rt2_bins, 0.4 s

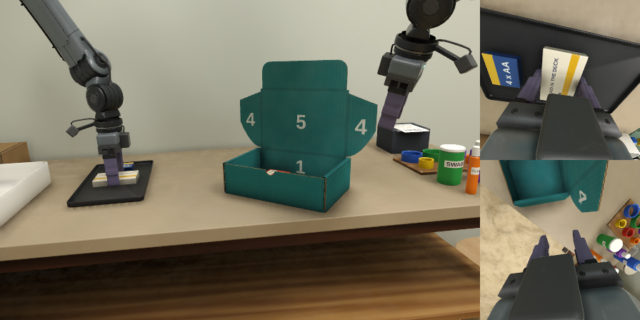R 266 -237 188, 22 25 -94, 97 -8 21, 50. L 158 418 19, 0 0 -100, -80 -60 0, 68. Base. Camera -501 -320 317, 84 46 -28, 47 -88 -4

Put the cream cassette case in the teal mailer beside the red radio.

0 128 128 128 128 128 128 121 131 115 162 128 128 135 82 128 128 128
